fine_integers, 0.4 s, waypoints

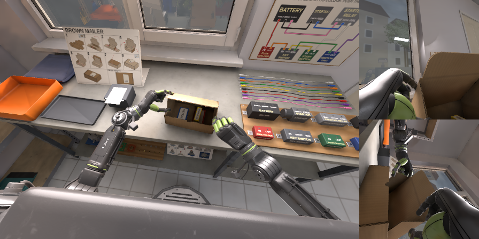R 413 -126 131, 94 17 -28, 0 85 52, 16, tips 15 25 124, 15 68 125, 6 43 74, -10 41 66, -22 40 59. L 506 94 122, 36 -83 -42, -62 12 -77, 39, tips 15 -9 125, 15 -81 125, 6 -45 63, -10 -43 56, -22 -42 51. Base. Head 6 56. Camera 91 7 593, 56 6 -83, 10 -100 0
41288,-12579,13129,3652,18495,5223,1602,1512,2487,12437,1536,6833,12534,613,4345,7385,-1002,4061,6628,-2160,3950,5927,50566,9434,12202,11898,-22928,16455,3869,1544,-896,12473,1534,-8070,12543,637,-4459,6267,-1019,-4298,5594,-2191,-4175,5082,0,0,0,986,9745

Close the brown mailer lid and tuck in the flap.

43611,-15746,16942,5943,19671,4828,2328,1505,1864,12439,1541,7503,12534,602,4359,7413,-1004,4065,6645,-2137,3951,5928,50559,9410,12193,11759,-23095,16304,2351,1528,-2107,12367,1596,-6638,12332,639,-4465,6264,-960,-4171,5613,-2150,-4175,5071,-8,3,1,1013,9741
